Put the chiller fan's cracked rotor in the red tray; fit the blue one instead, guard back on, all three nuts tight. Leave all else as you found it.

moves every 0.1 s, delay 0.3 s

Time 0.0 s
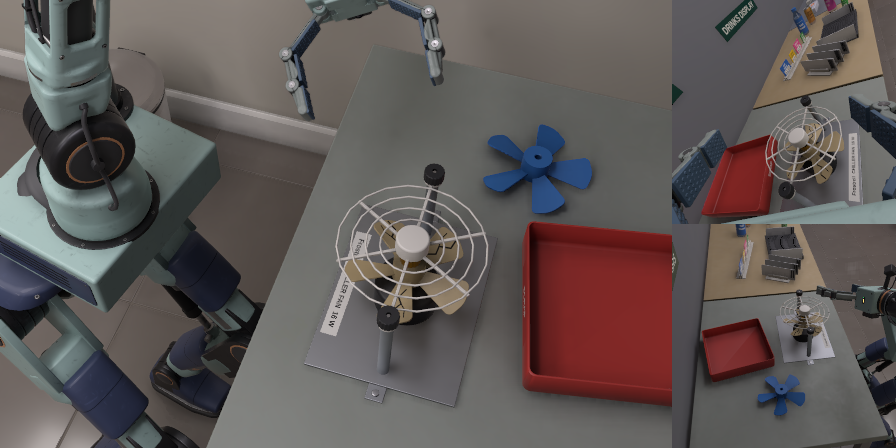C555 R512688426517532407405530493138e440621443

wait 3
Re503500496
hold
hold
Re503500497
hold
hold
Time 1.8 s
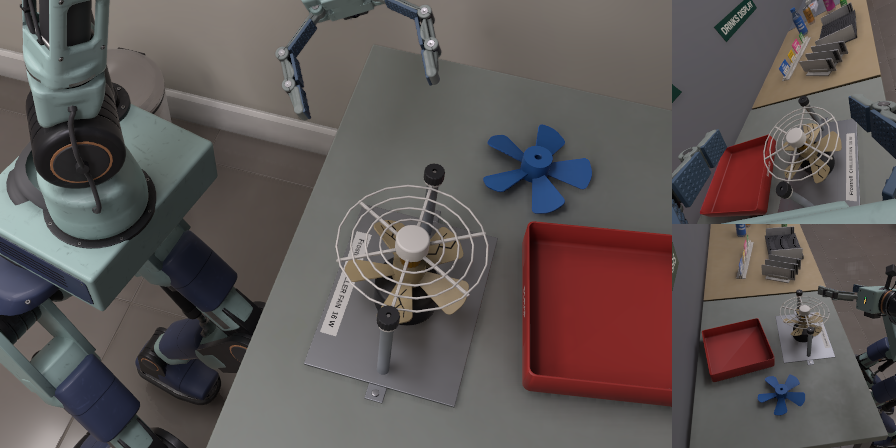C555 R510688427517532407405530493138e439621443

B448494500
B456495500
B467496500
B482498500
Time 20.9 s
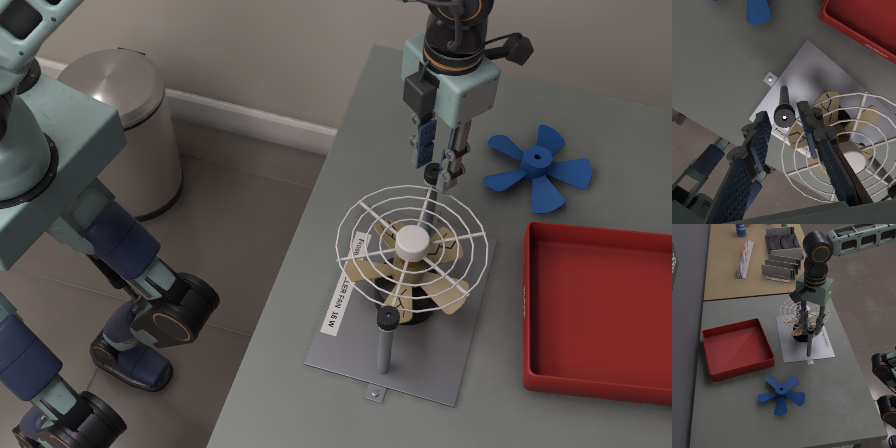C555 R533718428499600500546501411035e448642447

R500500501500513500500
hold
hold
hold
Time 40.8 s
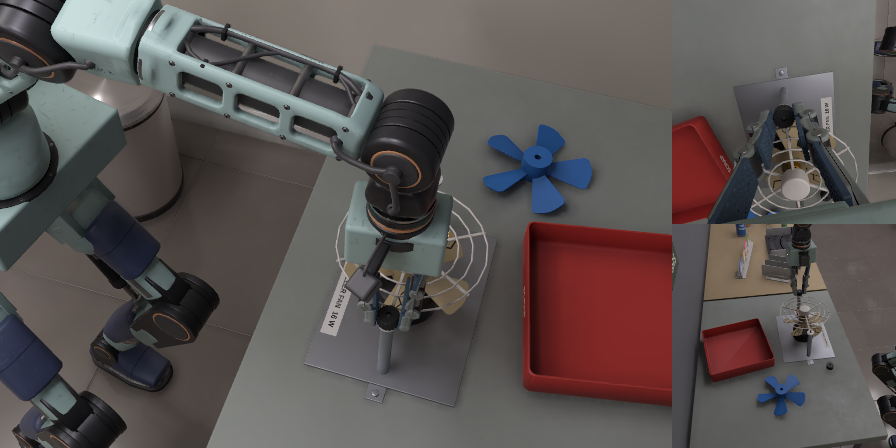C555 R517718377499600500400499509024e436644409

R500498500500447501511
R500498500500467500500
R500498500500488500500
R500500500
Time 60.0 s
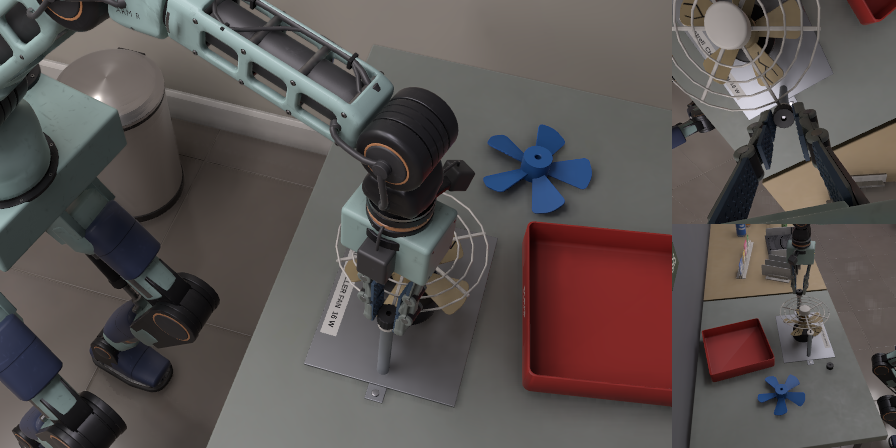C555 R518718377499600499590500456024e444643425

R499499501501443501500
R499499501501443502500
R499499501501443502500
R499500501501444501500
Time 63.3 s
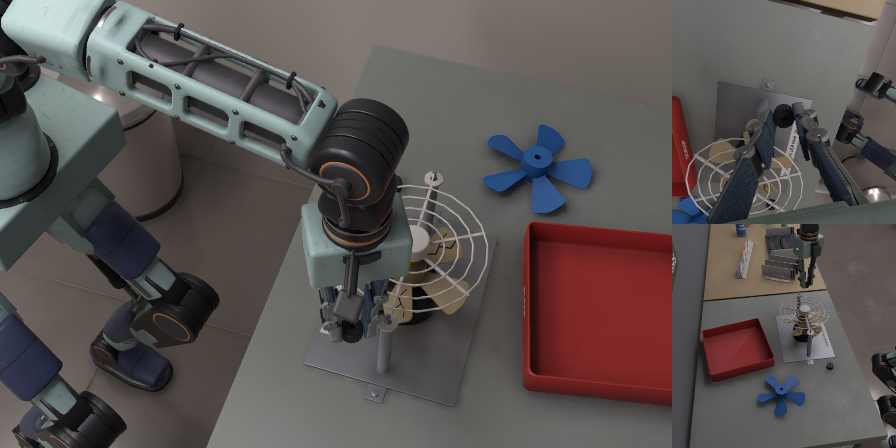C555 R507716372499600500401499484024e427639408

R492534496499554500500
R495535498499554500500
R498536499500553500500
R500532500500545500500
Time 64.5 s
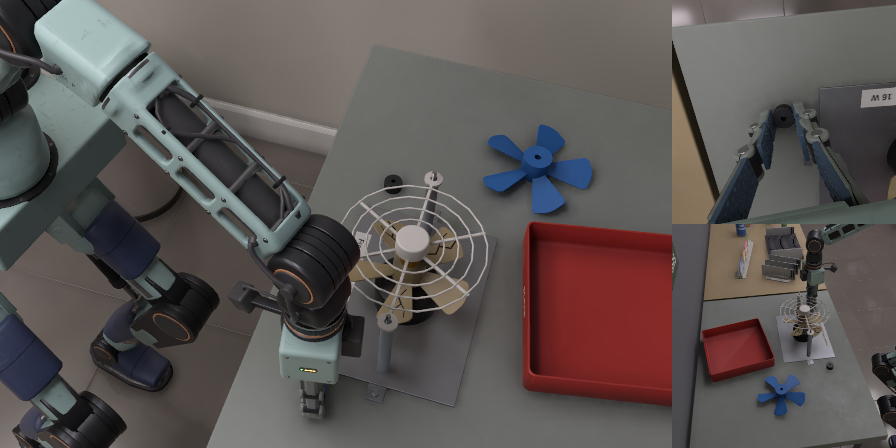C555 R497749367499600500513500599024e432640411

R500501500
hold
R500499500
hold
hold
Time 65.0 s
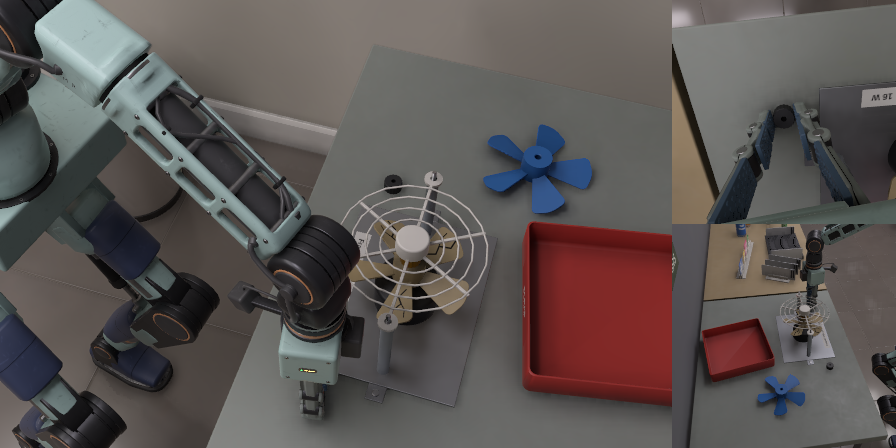C555 R497750367499600500513500599031e432640411

hold
hold
R500493500
R500484500500500499520
R500470500499501496500
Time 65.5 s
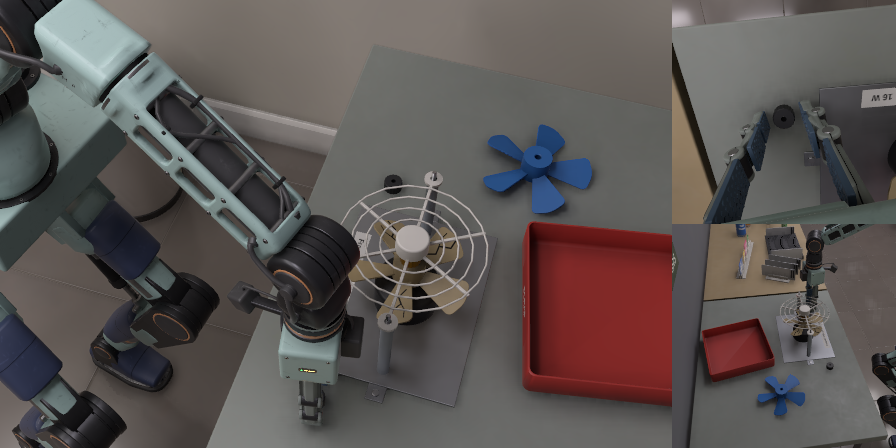C555 R497749367499600500513500599040e432640411

R500459500498502493500
R501450502497503490500
R504449506497503488500
R509454516497504487500
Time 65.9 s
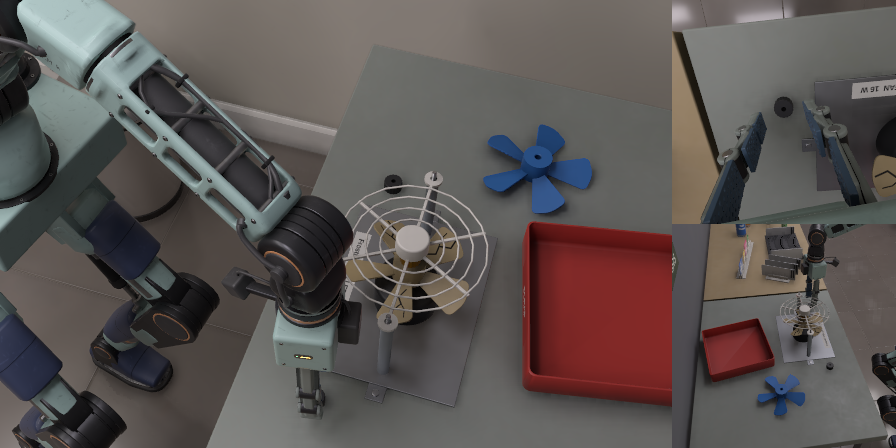C555 R497740367503600499514501599055e429637413

R513460526497504487500
R518469535497504487500
R521478540498504487500
R523486543498503488500
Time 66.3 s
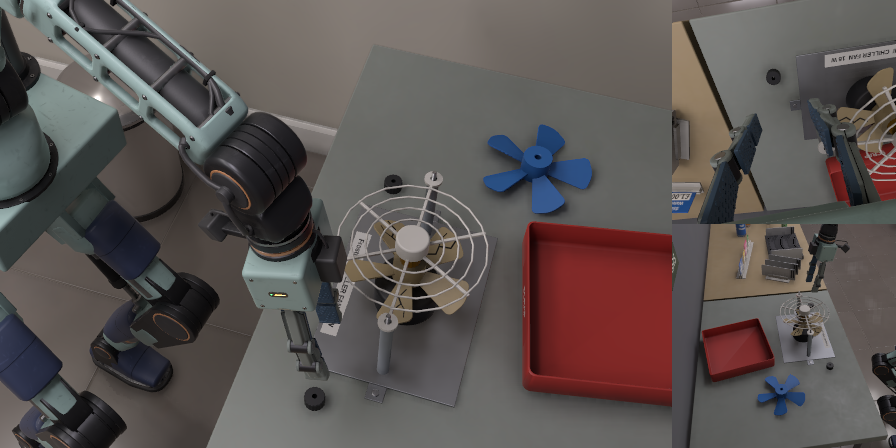C555 R500719371521597493520502598060e417628423

R523490543498503488500
R524493543498503488500
R523495540499502489500
R518500528499502491500
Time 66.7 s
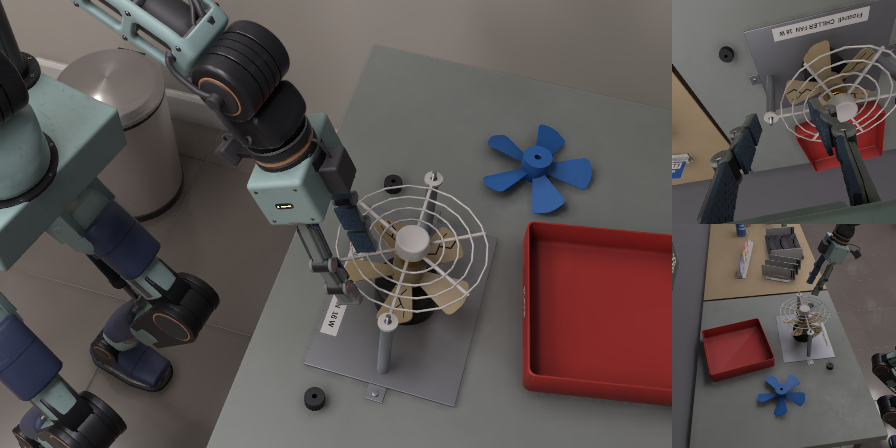C555 R509710389539591488526502597060e407622436

R512503514499501494500
R506503506500500497500
R502501502
hold
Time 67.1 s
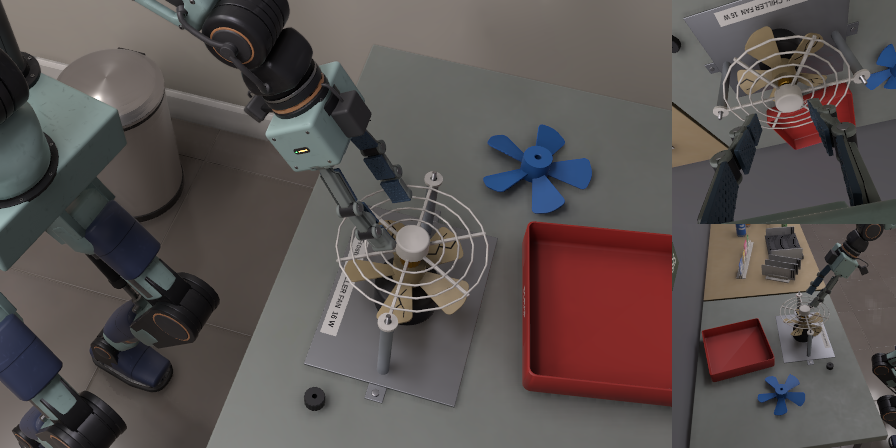C555 R518709403551584483530500595060e403621442

R500500500
hold
hold
hold
R500500499
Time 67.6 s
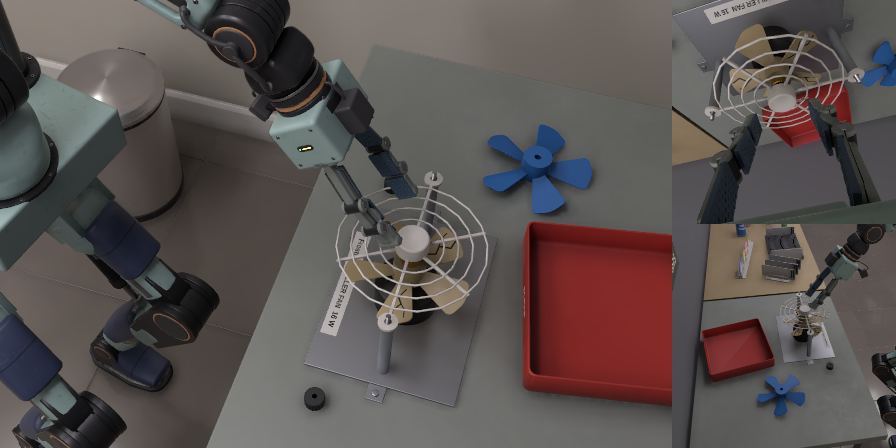C555 R519709404553583484530500595060e403621442

hold
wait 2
R503505499
R507510498
R510515497
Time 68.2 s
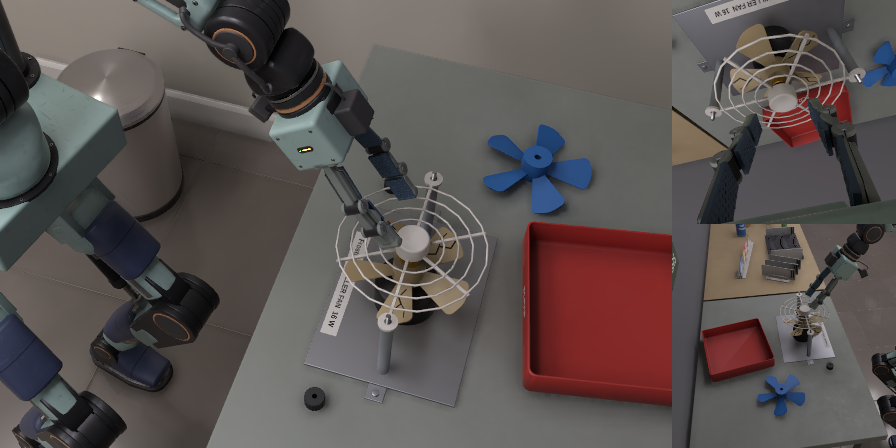C555 R519709404553583484530500595060e403621442

R511518497
R510516497
R507511498
R503504499
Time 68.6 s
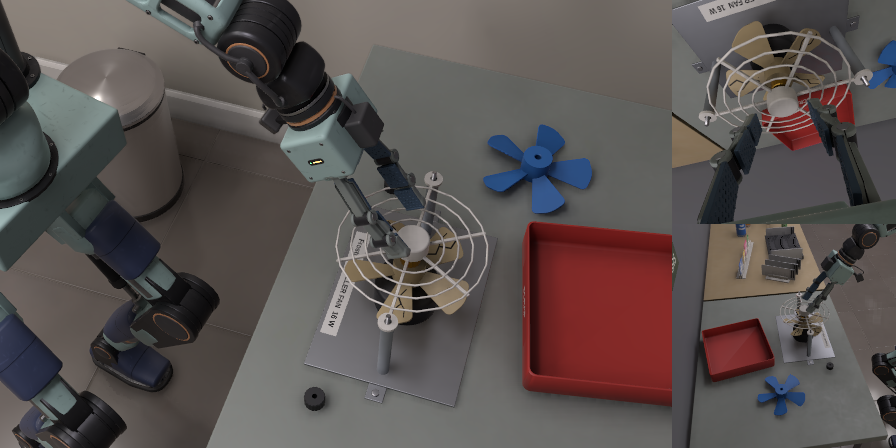C555 R522714403552584484530500595060e407622440

hold
hold
R500500500500500500469
hold
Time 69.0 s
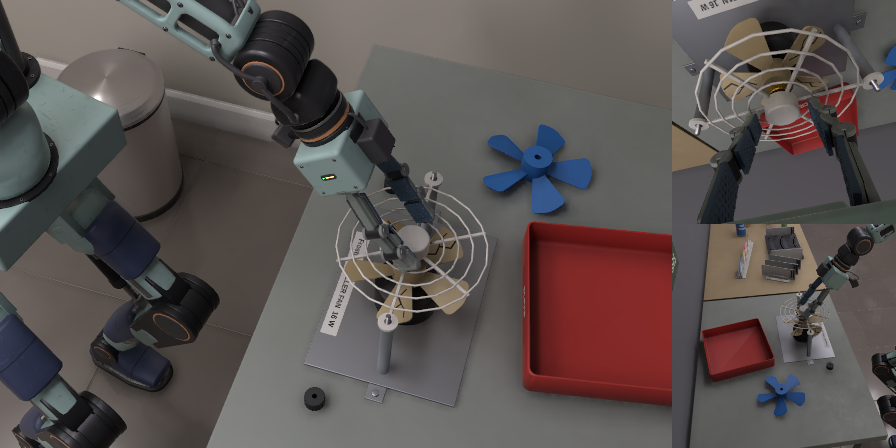C555 R525718402552584484530500595060e411623438

hold
hold
hold
hold
hold
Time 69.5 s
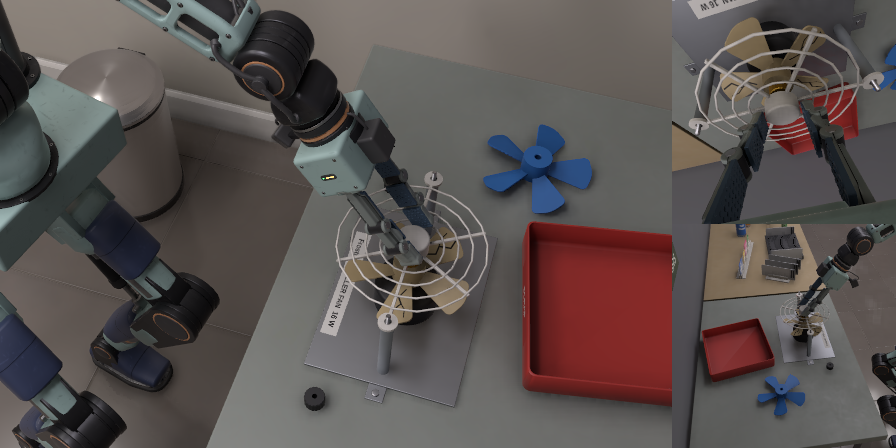C555 R525718402552584484530500595039e411623438

hold
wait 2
R500493500
R500487500
R500482501
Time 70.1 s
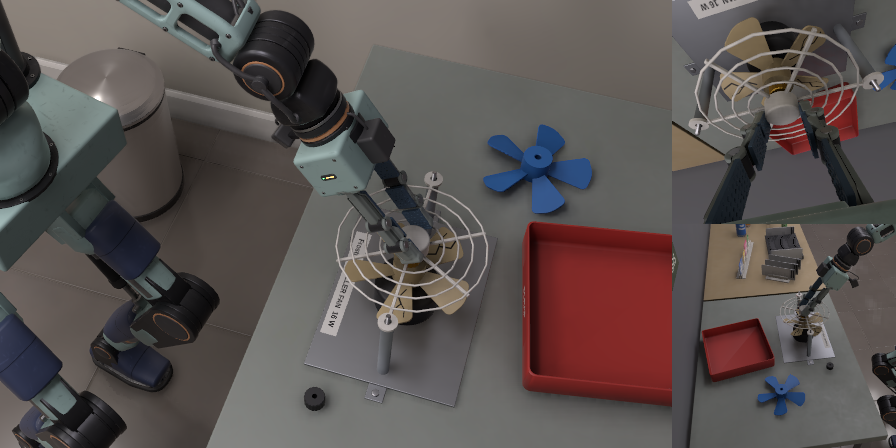C555 R525718402552584484530500595038e411623438

R500481505500499500500
R501485518500497500500
R503490532500495500500
R505496543500494501500
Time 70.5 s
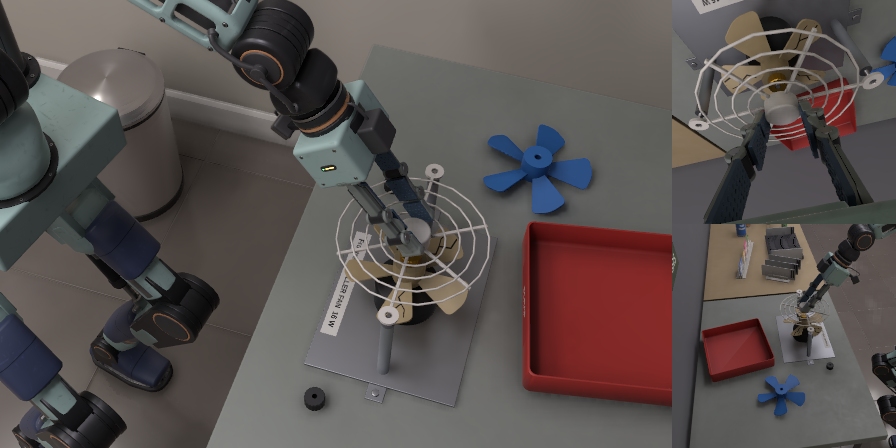C555 R525713403553584484530500595038e409622439

R505500550500493501500
R506502554500492501500
R505502554501492500500
R505503554501493500500
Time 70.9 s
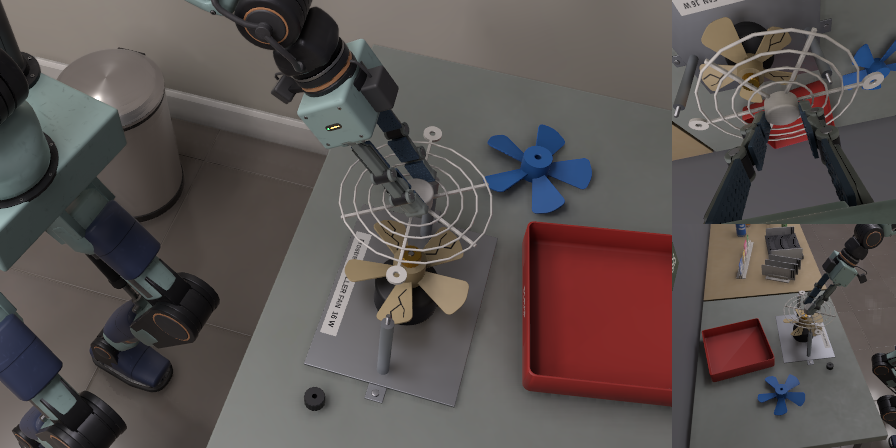C555 R526709415553584487524500597038e407621442

R505503552501493500500
R506503554501492500500
R506503553501492500500
R505505554500493500500
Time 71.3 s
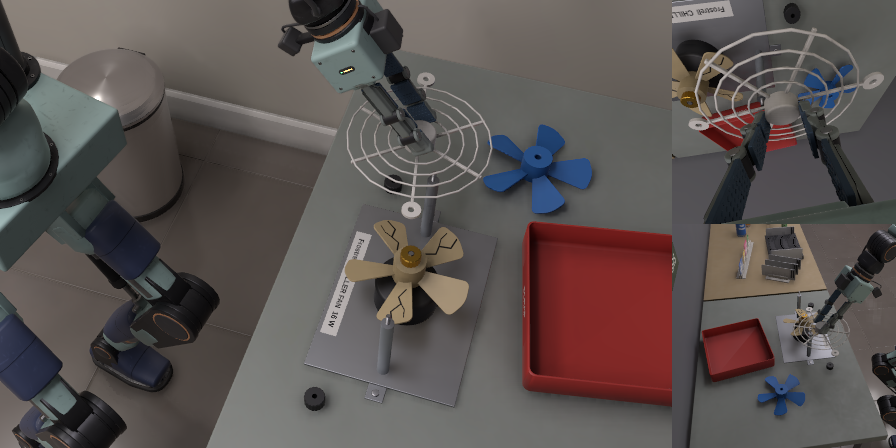C555 R528709439554584493513500599038e407621445

R505510552500492500500
R505519547501491499500
R504530540501491499500
R503542528501491499500
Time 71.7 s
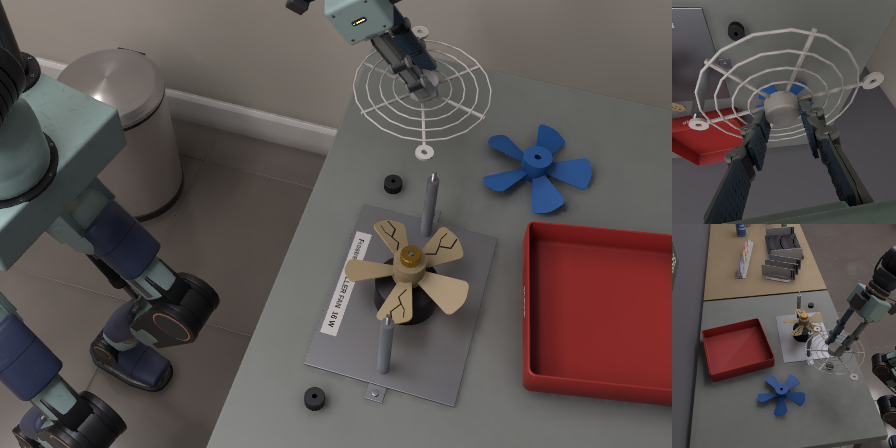C555 R530711459554584499503500600038e411622447

R502548514500491499500
R500550505500492499500
R499546501501494499500
R499534500501496500500
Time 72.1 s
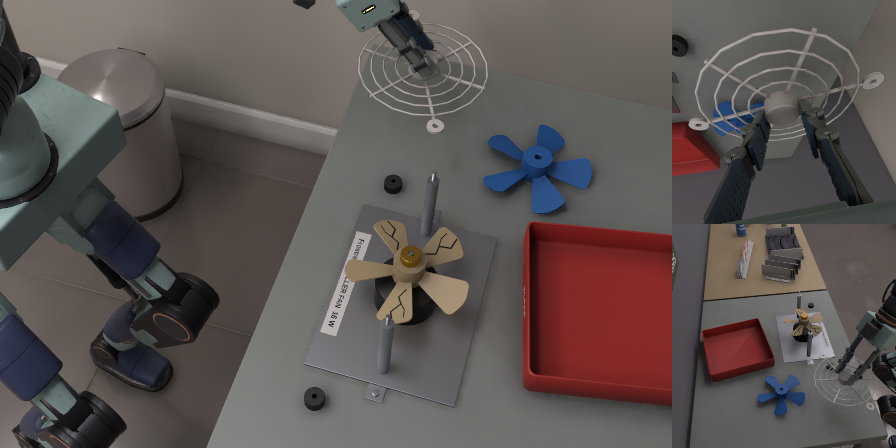C555 R532724479554584506489500599038e420625449

R500522499500498500500
R500515499
R499511500
R500505500
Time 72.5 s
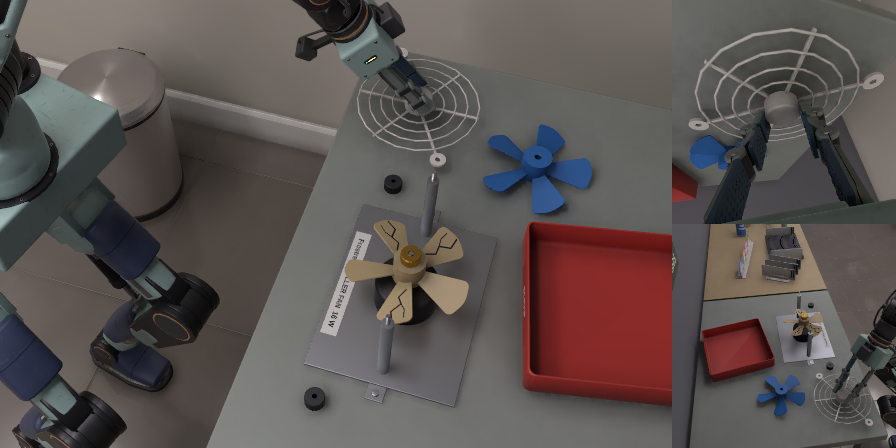C555 R532743481554583512479499598038e430629450

R499502501
hold
hold
R500501500500500500520
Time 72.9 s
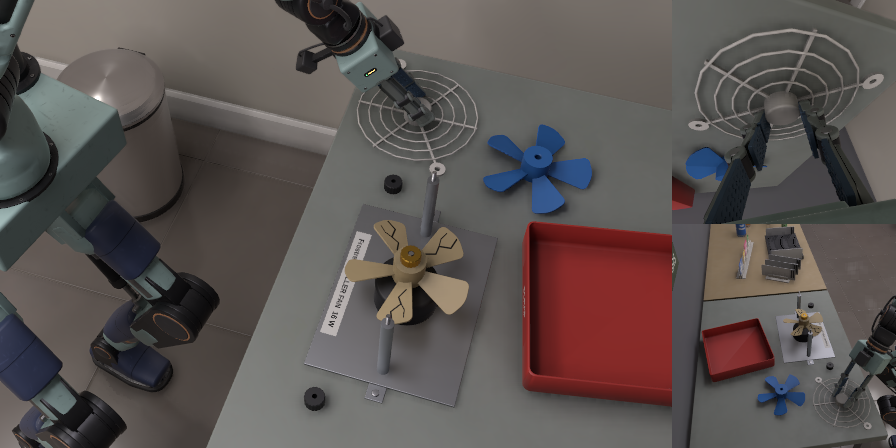C555 R532748481554583512478500598038e432630452

hold
hold
hold
hold
hold
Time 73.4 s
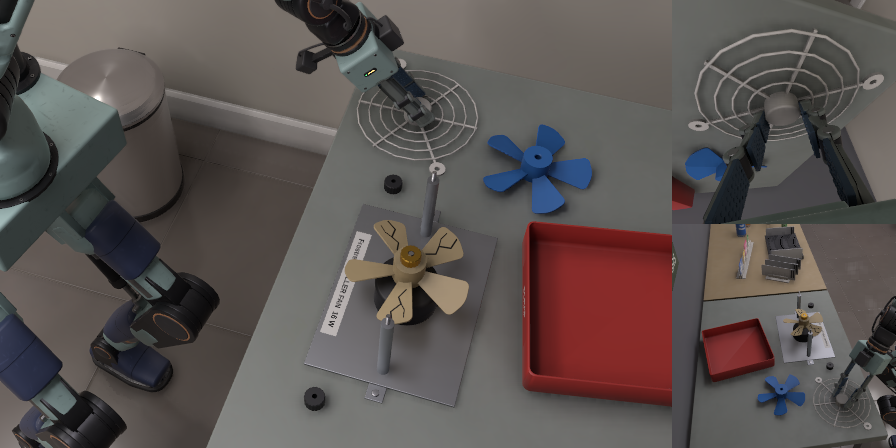C555 R532748481554583512479500598045e432630452

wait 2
R500492499
R500483499502502501490
R501469497509515505492
R500459493517530510500e484492488
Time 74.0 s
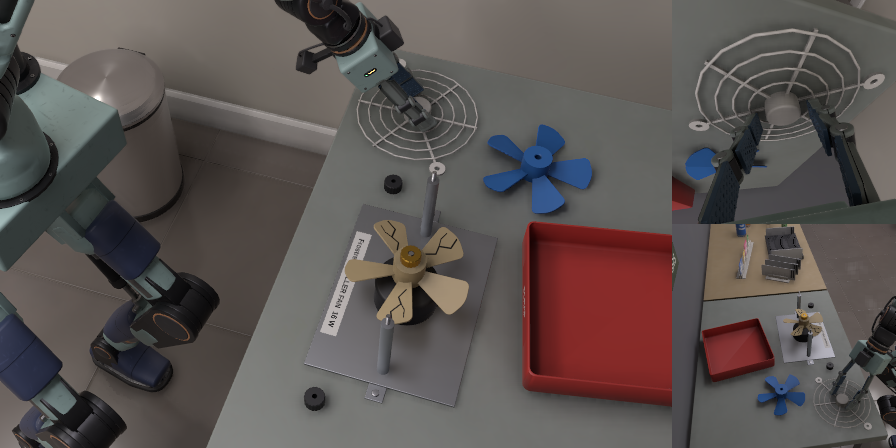C555 R532748481554583512479500598058e432630452

R498456486522541513500e483493491
R497462476523546514500
R498469466523548514500
R497475458521548513500
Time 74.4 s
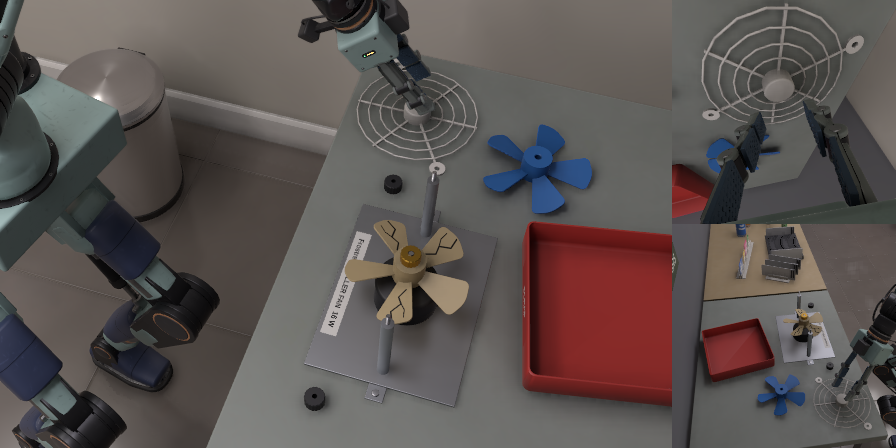C555 R532735479551586511502486599050e426628447

R496482452519548512500
R496486449517548512500
R496487446515549512500
R495488447513548512500
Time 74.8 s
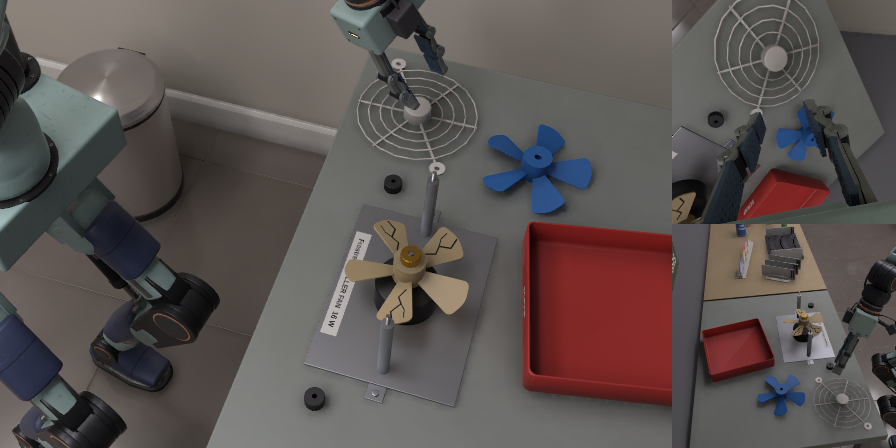C555 R531721465539592509569464563050e422626446

R495488447512549511500
R496488446510550510500
R496488447509550510500
R495489448508550510500
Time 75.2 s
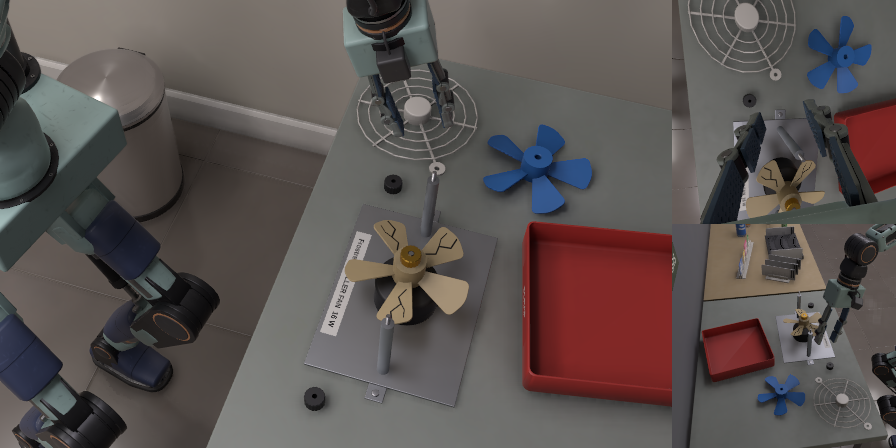C555 R529715443527596507596474490050e424627443

R495494451506552510500
R496502457504553510500
R497513465502553510500
R498522475501550509500
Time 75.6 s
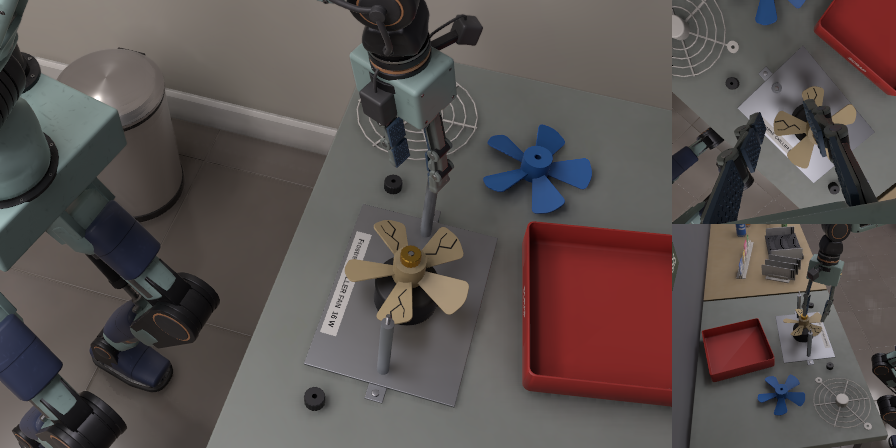C555 R527709419516599505563494423050e431631439

R499522487499537506500
R500518495499523503500e512508507
R499511499499512502500e509505511
R500504500499504501500e505502508
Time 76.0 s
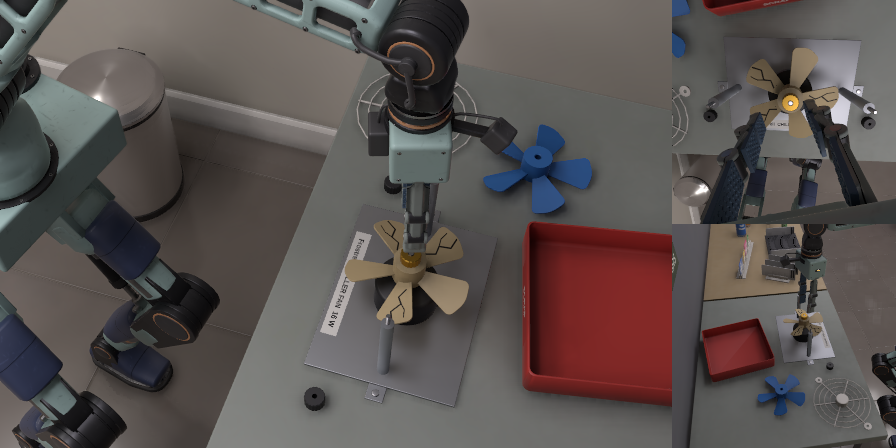C555 R525712404504600502499502400050e442638436

hold
hold
R501507500500500500489
R501514500
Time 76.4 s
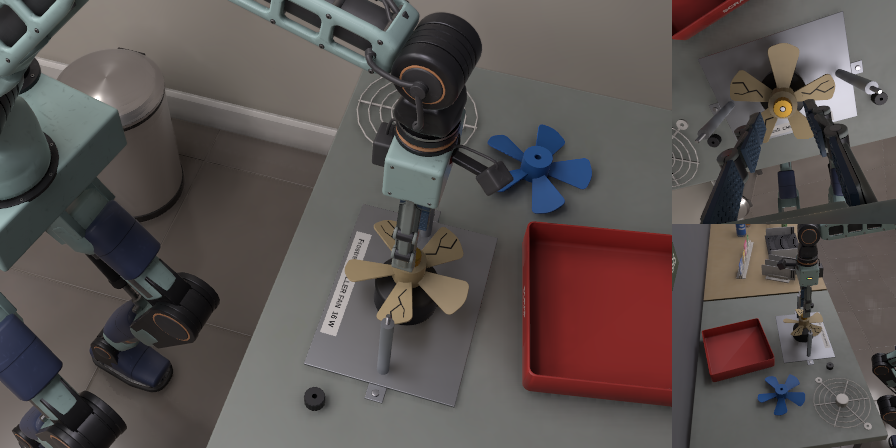C555 R525719402499600501468500405050e446641439

R501518501
R501516501
R500509501
R500502500500500499500
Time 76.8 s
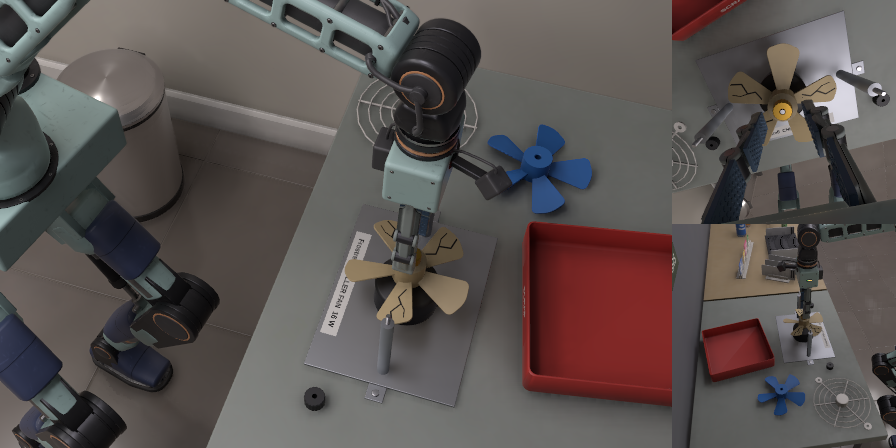C555 R525722402499600500467500405041e447641439

hold
R500500500500500500476
hold
hold
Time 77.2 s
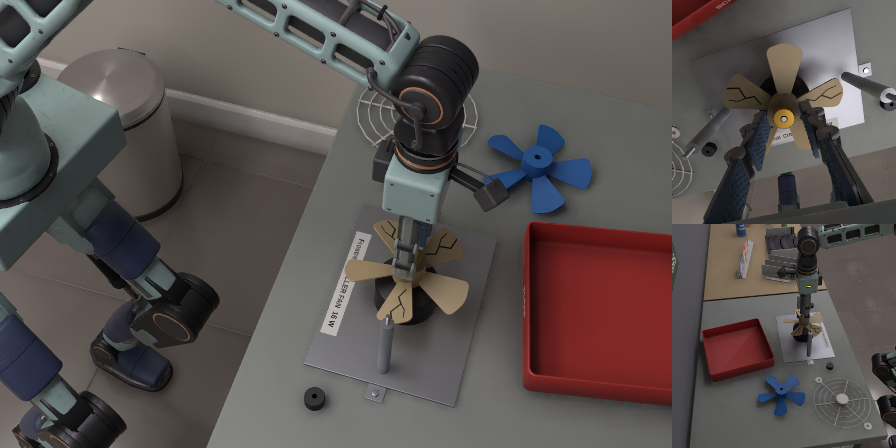C555 R525726403499600500467500405039e447642439

hold
hold
hold
hold
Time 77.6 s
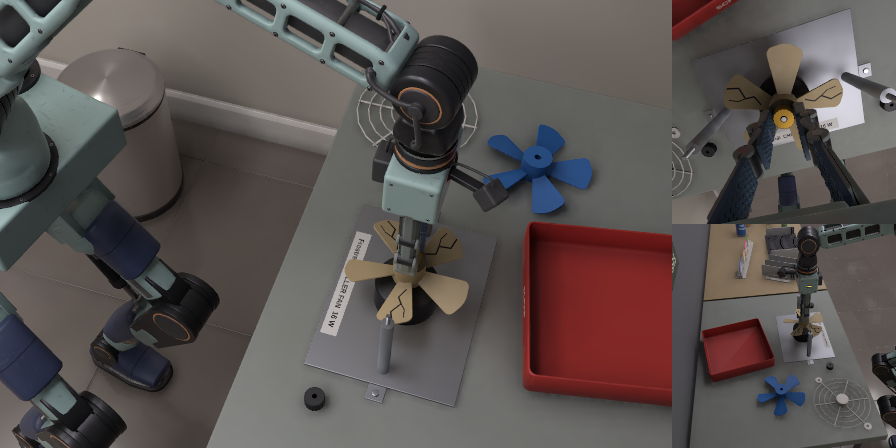C555 R525726402499600500467500405025e447642439

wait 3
R500499501
hold
hold
R500499501500475500500
R500499501500450500500
R500499501501441500500
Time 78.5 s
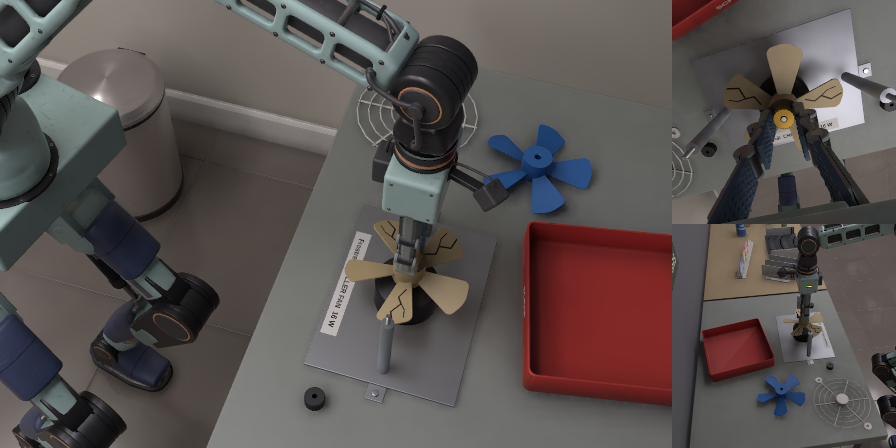C555 R525726402499600500467500405024e447642439

R500499501501441500500
R500499501501441500500
R500499501501441500500
R500499501501441500500
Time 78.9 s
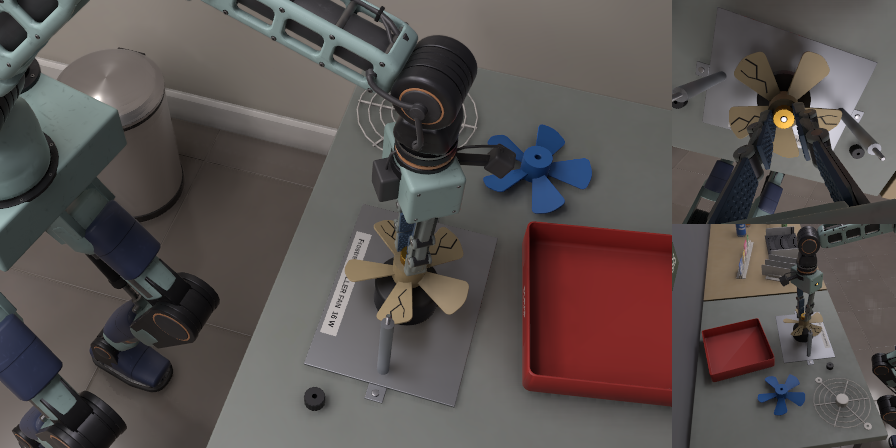C555 R525726402499600500536501407024e446641436

R500499501501441500500
R500499501501441500500
R500499501501440500500
R499499501500440500500
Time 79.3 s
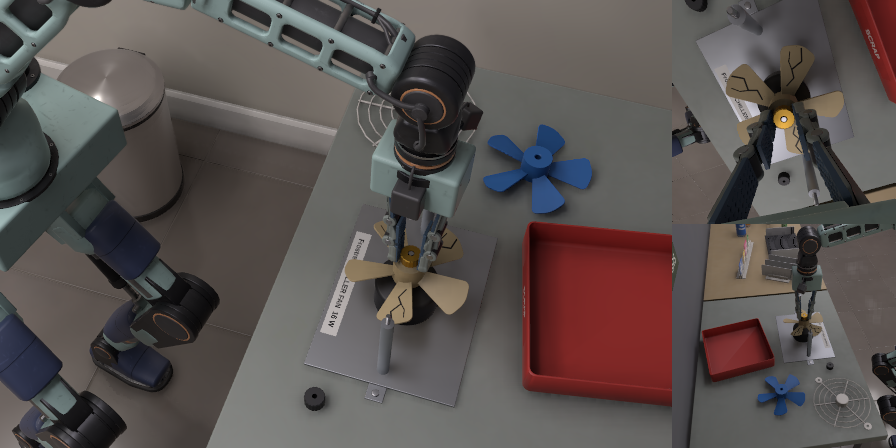C555 R525726402499600500591501460024e444640432

R499499501500441500500
R499499501501441501500
R499499501500441501500
R499499501500441501500
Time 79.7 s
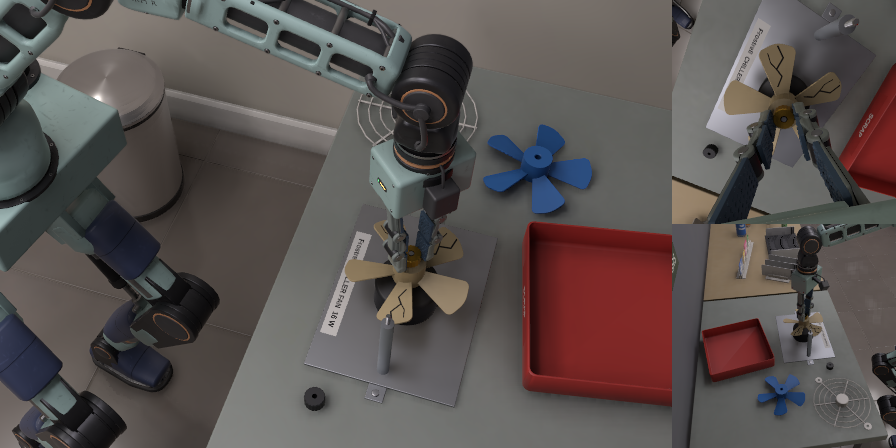C555 R525726402500600500589500546024e442640428

R499499501500440501500
R499499501500442501500
R499499501500441500500
R499499501500440500500e496504485
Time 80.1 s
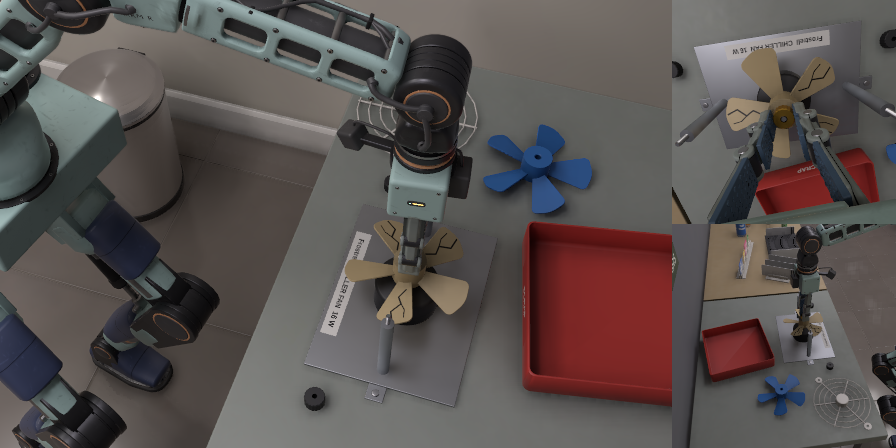C555 R525726402500600500518500598024e441641423

R499499501500440500500
R499499501500442500500
R499499501500442501500
R499500501500441500500
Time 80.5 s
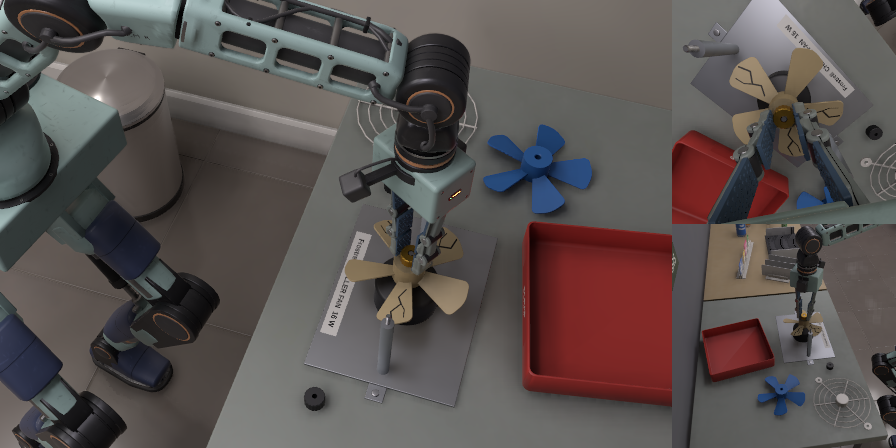C555 R525726402499600500434499575024e440642418

R499500501501441500500
R499500501501442501500
R499500501500441501500
R499500501500441501500
